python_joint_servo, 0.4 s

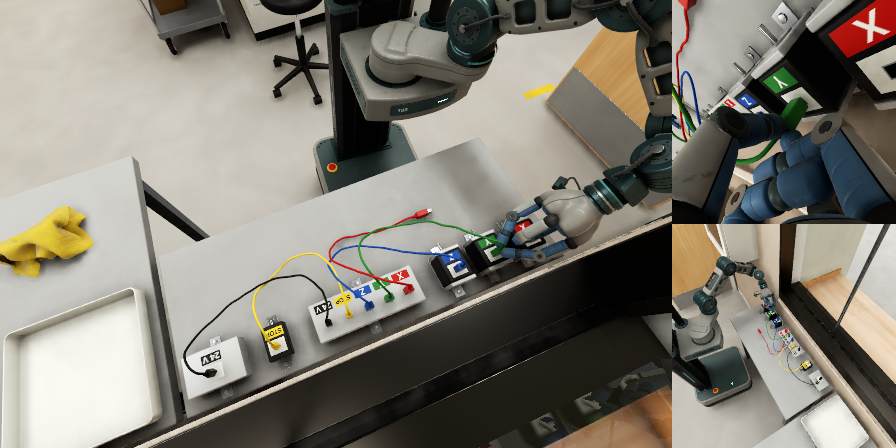R joints -55 33 47 87 62 40 -29, 589 51 103, 8 -69 -71, 99 11 1, 0, tips 0 -11 158, -17 0 122, 0 9 159, 23 0 93. Torso joints 519. Base. Camera 691 -316 717, -38 7 -92, 27 96 -4
arm.servo_j([-0.953, 0.569, 0.821, 1.513, 1.081, 0.701, -0.500])
arm.gripper.move(0.000)
arm.move_thumb(0.000, -0.011, 0.158)
arm.move_index(-0.017, 0.000, 0.122)
arm.move_middle(0.000, 0.009, 0.159)
arm.move_ring(0.023, 0.000, 0.093)
torso.move(0.519)
base.move(0.000, 0.000, 0.000)

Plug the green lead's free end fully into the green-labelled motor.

arm.servo_j([-0.947, 0.577, 0.840, 1.514, 1.054, 0.690, -0.485])
arm.move_thumb(0.000, -0.012, 0.158)
arm.move_index(-0.024, 0.000, 0.107)
arm.move_middle(0.000, 0.004, 0.157)
arm.move_ring(0.023, 0.000, 0.098)
torso.move(0.518)
